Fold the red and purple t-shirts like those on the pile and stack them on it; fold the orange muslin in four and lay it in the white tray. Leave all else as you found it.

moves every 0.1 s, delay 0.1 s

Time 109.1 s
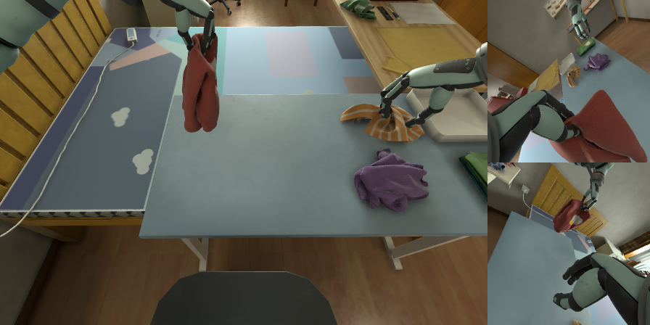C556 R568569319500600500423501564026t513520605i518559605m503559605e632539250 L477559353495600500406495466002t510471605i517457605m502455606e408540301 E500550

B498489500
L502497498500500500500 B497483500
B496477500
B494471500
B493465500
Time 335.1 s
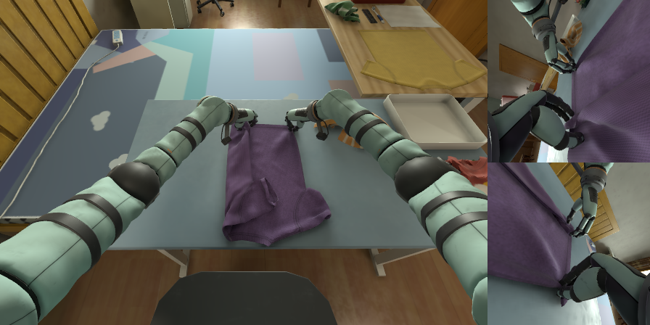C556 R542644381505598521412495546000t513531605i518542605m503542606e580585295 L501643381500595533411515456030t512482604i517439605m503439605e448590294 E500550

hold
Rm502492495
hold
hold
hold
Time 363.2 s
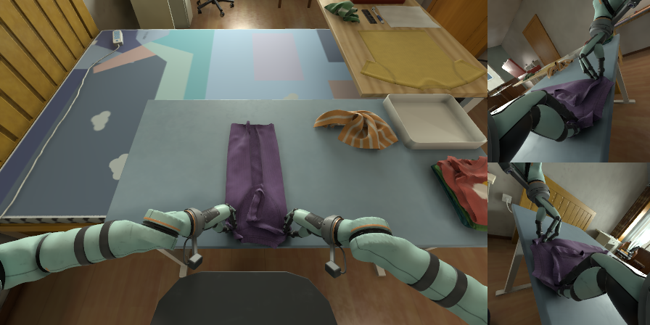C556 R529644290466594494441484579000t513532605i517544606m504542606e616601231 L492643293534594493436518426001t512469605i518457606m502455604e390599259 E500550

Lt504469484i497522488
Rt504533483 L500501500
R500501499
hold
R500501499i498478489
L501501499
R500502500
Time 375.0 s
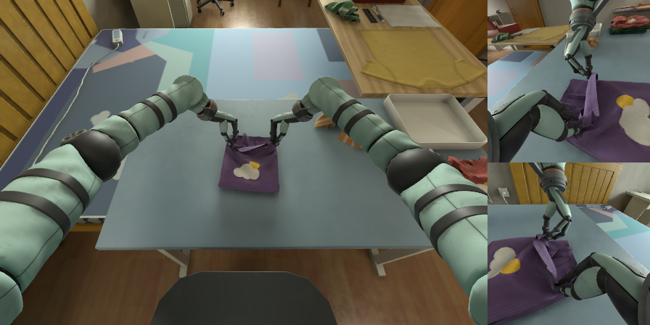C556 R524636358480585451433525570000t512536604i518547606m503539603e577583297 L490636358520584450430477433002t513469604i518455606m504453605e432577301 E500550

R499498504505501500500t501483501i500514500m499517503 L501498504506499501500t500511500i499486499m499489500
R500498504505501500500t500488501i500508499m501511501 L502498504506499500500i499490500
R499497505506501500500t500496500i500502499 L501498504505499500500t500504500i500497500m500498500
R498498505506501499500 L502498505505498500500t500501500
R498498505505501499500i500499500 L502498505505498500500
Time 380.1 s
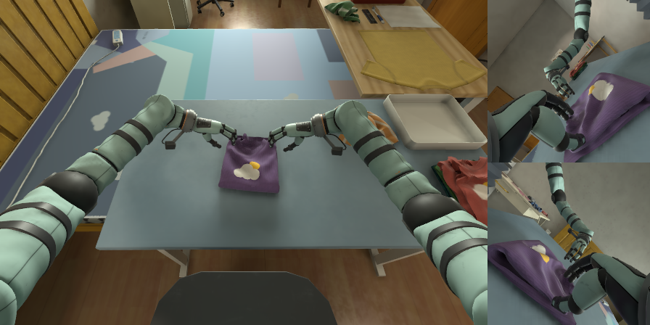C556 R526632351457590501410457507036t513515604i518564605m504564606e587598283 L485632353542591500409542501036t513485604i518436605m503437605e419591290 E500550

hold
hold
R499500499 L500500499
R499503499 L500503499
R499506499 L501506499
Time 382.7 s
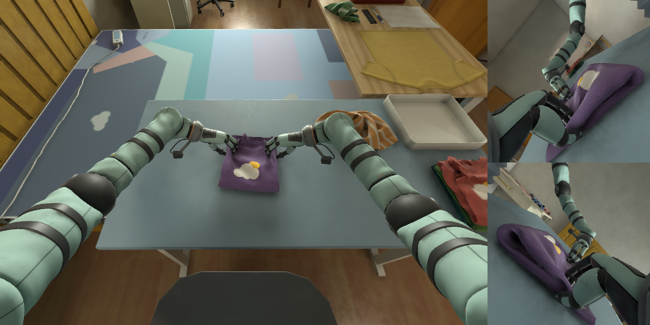C556 R523644351457591500410458507014t513525604i518551606m504551605e580600283 L488644354542591500409542501012t513475604i518451605m503450605e427594290 E500550

R498498499t500504501i500494500m500495500 L502498499t500497500i500505500m500505500
R499498499t500504500i500493499m500494499 Lt500496500i500505500m500505500
R499497499t500506500i500493499m500494500 L500497498t500495500i500506499m500506500
Rt500508499i500493498m500494499 Lt500495500i500507499m500506500
Ri500493498m500494499 Lt500494500i500507498m500507499
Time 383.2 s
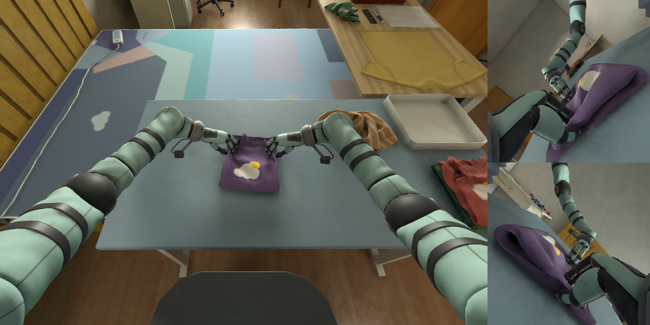C556 R522643351457590500410458507007t513526605i518545606m504546606e580600283 L488643354542591500409542501005t513473605i518455606m503456606e427594290 E500550

Rt500503499i500493498m500492499 L500499499t500493500
Rt501511497i499494498m500495498 Lt501492498i499506498
Rt502523492i498487495m500492495 Lt502479492i498513494m501509495
Rt504534485i497481490m501489492 Lt504468486i497520490m502513493
Rt504535483i496479489m501488492 Lt505465483i497522488m503514492
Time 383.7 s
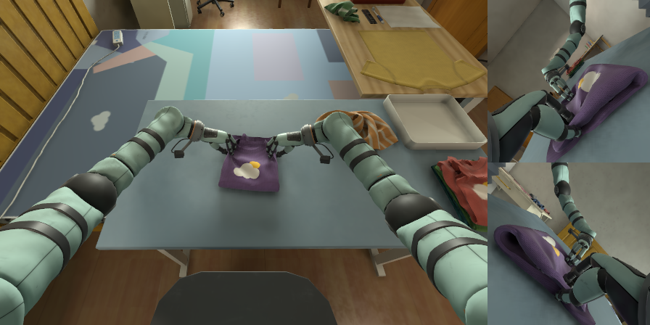C556 R522643351457590500410457507004t513527606i520542606m503544606e580600284 L488643354542591500409542501001t512472605i517458605m502458606e427594290 E500550

Rt504535483m502487493
Rm503488494 Li497522488
hold
hold
hold
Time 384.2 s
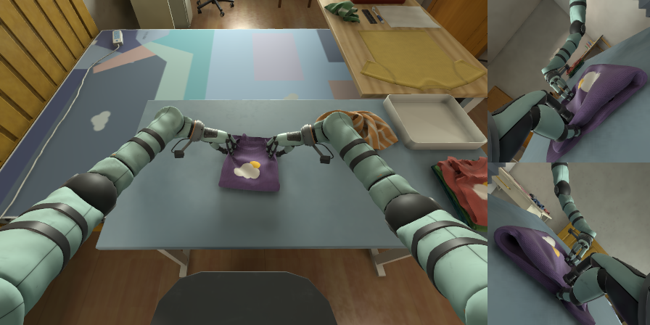C556 R522643351457590500410457507003t513527605i518542605m505543606e580600283 L488643354543591500409543501000t512472605i518459605m502459606e427594290 E500550

hold
L498498499500500502500
L497496499500500503500t503472488i497516492m502508495
L496495499500500503500t501491496i499499499m501492500
L496495499500500503500t501509499i500481500m500483499
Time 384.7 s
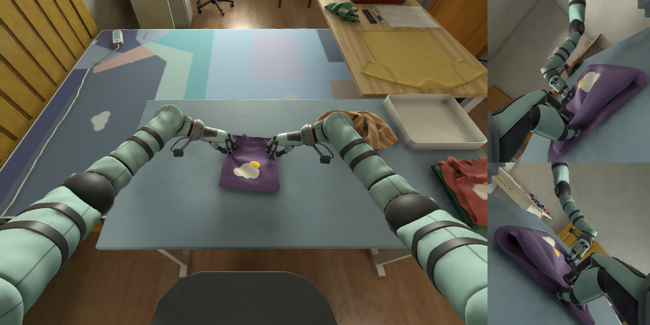C556 R522643351457590500410457507003t513527605i518542605m505543606e580600283 L487642354539592500408539501002t512471605i519457606m503457607e425593290 E500550

L497495499500500503500t500515499i500479500m501478498
L498496498500500503500t500519500i499481499m501481499
L499497498500500503500t500511500i499488499m501490499
L499498499500500503500t500504500i499496500m500497500
L499498499500500503500
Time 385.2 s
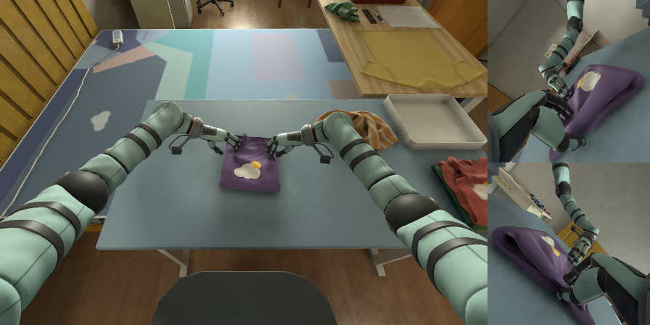C556 R522643351457590500410457507003t513527605i518542605m505543606e580600283 L486641354534594500406534501040t513487604i517434605m504435605e423592291 E500550

L499498499500500503500i500501500
L500498499500500503500
L500498499500500503500e499495504
L500498499500500504500
L500499499500500504500
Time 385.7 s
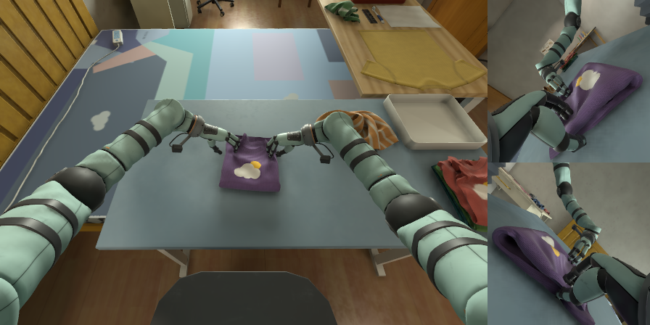C556 R522643351457590500410457507003t513527605i518542605m505543606e580600283 L486641353528596500404528501039t513487604i517435605m503435605e422590292 E500550

L500499499501500503500
L500499499501500502500
L499499499500500502500
hold
L500498499
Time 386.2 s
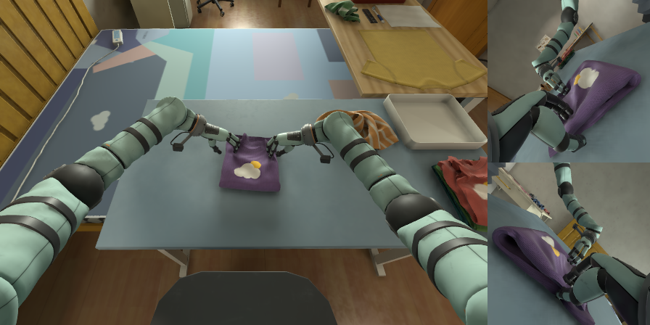C556 R522643351457590500410457507003t513527605i518542605m505543606e580600283 L486641354524597500403524501039t513486604i517435605m503435605e422589292 E500550

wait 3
L500500498
L501501498
L501502499
L501502499
L501502499
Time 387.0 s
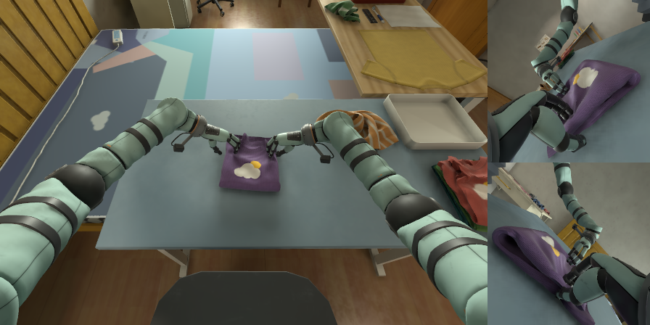C556 R522643351457590500410457507003t513527605i518542605m505543606e580600283 L486643354524597500403524501039t513486604i517435605m503435605e423590292 E500550

L500501499
L500500499
hold
hold
L501500498500500498500t500495500i500504500m500505500
L501501498500500495500
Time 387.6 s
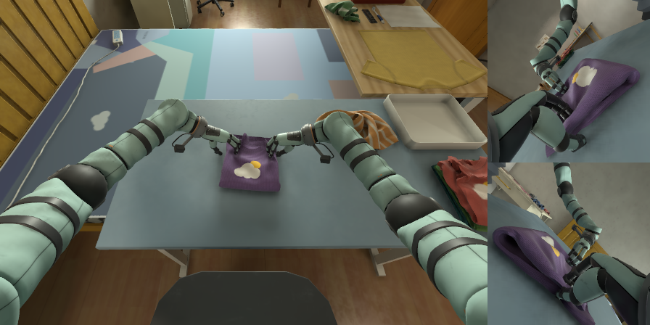C556 R522643351457590500410457507003t513527605i518542605m505543606e580600283 L486643354524597500403524501038t513486604i517435605m503435605e423590292 E500550

L501501499500500494500i500504500m500505500
L502502499500500495500t500496500i500504500m500505500
L502502498500500495500t500497500i500504500m500505500
L502502498500500495500t500497500i500504500m500505500
L502502499500500494500t500497500i500504500m500505500
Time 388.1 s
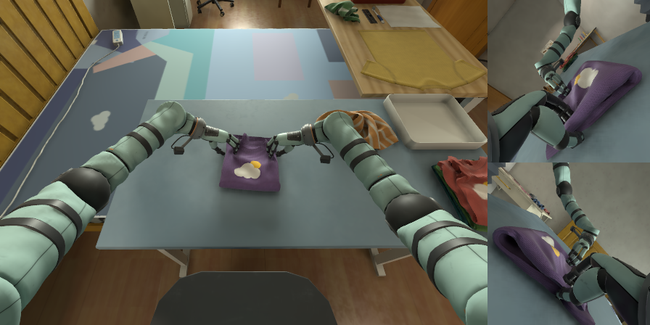C556 R522643351457590500410457507003t513527605i518542605m505543606e580600284 L487643354533594500406533501025t513480604i517442605m503443605e425592291 E500550

L502503498500500494500i500504500m500505500
L502503498500500495500t500498501i500504500m500505500
L502503498500500495500t500499501i500504500m500505500
L502503498500500495500t500499501i500505500m500506500
L502503498500500495500t500499501i500505500m500506500
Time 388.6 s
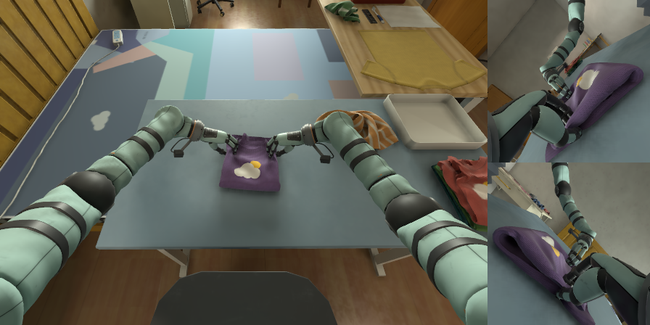C556 R522643351457590500410458507003t513527605i518542605m505543606e580600284 L488644354542591500409542501012t513473604i517447605m503449606e427594291 E500550

L502503498500500495500t499499501i500505500m500506499
L501503499500500495500t500498501i500505500m500507499
L501502499t500498501i500506500m500507499
L501500498t499498501i500507500m500505499
Lt499502500i500508499m501502498
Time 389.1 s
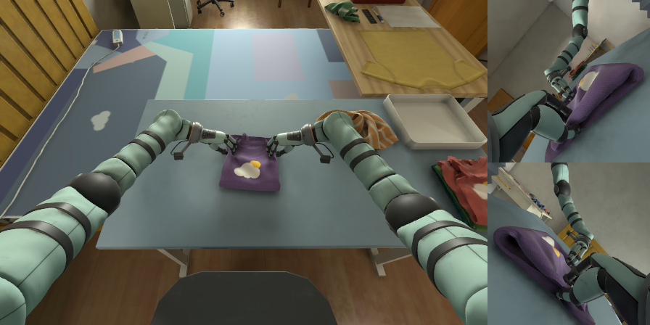C556 R522643352457590500410457507003t513527605i518542605m505543606e580600284 L488644354548588500412548501004t513470605i518452606m503454607e428594291 E500550

Li500509498
Lt500493498i500507498m501505498
Lt502482494i499513495m500509497
Lt503472488i498519491m500513495
Lt504469485i497521489m501513493
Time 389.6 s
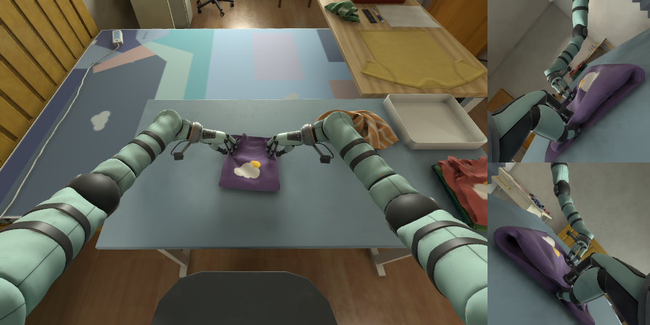C556 R522643351457590500410457507003t513527605i518542605m505543606e580600284 L488644354548588500412548501002t513470605i519456606m503455607e428594291 E500550

Li497521489m502513493
Li498522489
Lt504470485
hold
L500500498
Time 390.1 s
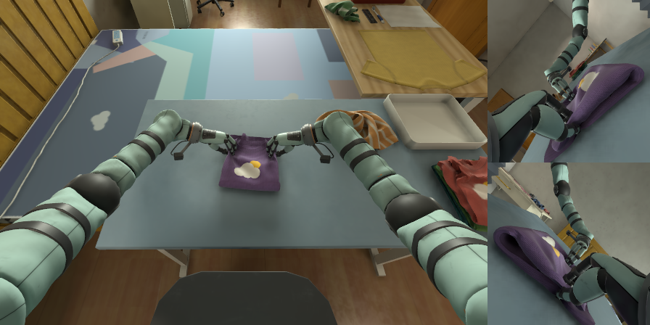C556 R522643351457590500410457507003t513527605i518542605m505543606e580600283 L488644354548588500412548501001t513469605i518455606m506455607e428594290 E500550

R500498499 L500499498
R500496498501500500500 L500497497501500500500
R500493498502501500500 L500494497
R500491498502501500500 L500491497502499500500
R500490497502500500500 L500488497503499500500
R500489497503500500500 L500487497503499499500
